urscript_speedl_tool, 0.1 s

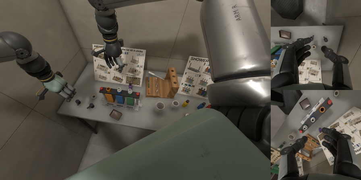R -100 396 428, 1 100 -1, -65 1 76, 47, tips 0 -33 145, 23 25 146, 0 31 146, -23 25 147. L -371 492 306, 0 100 1, -96 0 27, 30, tips 0 24 145, 23 -22 147, 0 -23 147, -23 -22 146. Base. Head -26 55. Camera 743, 0 82 57, 100 -1 0

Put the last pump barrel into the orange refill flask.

speedl(in_tool([-0.011, -0.004, 0.001, 0.00, 0.00, 0.00]), a=5) # right
rq_move(161) # right
set_thumb([0.000, 0.000, 0.000]) # right
set_index([0.000, 0.000, 0.000]) # right
set_middle([0.000, 0.000, 0.000]) # right
set_ring([0.000, 0.000, 0.000]) # right
speedl(in_tool([-0.007, -0.008, -0.002, 0.00, 0.00, 0.00]), a=5) # left
rq_move(195) # left
set_thumb([0.000, 0.000, 0.000]) # left
set_index([0.000, 0.000, 0.000]) # left
set_middle([0.000, 0.000, 0.000]) # left
set_ring([0.000, 0.000, 0.000]) # left
set_base([0.000, 0.000, 0.00])
set_head([0.00, 0.00])
